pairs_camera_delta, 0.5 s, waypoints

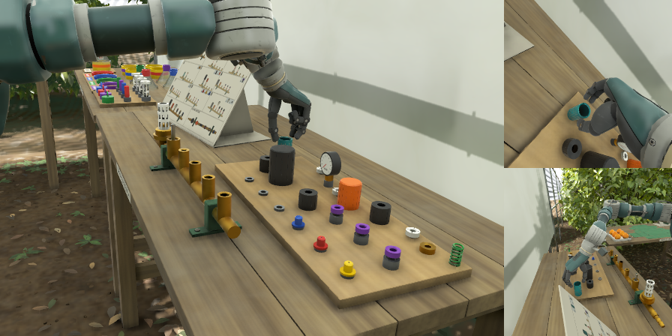R 79 -80 1050, -4 94 33, 81 -17 57, 44, tips 15 18 124, 24 76 125, 6 77 125, -10 41 66, -21 39 60. Base. Camera 369, 4 -94 -34

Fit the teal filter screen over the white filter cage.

position x=-1 y=+16 z=+6 grip=-15 thumb thumb_x=+0 thumb_y=+7 thumb_z=+0 index index_x=+0 index_y=-7 index_z=+0 middle middle_x=+0 middle_y=-10 middle_z=+0 ring ring_x=+0 ring_y=+0 ring_z=-1 little little_x=+0 little_y=+0 little_z=+0
